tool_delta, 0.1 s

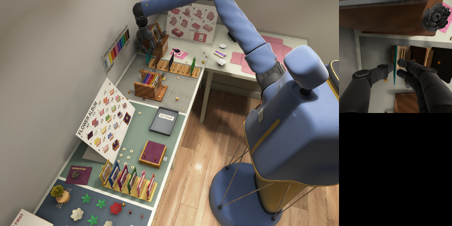R -144 1093 1424, 12 99 -3, 95 -12 -30, 8, tips 0 -16 176, 15 14 177, -15 14 178. Base. Camera 1204, 1 78 62, 100 -1 0

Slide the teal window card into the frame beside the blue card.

R500500500500500500496t500503500i500497500m500496500 B500500500
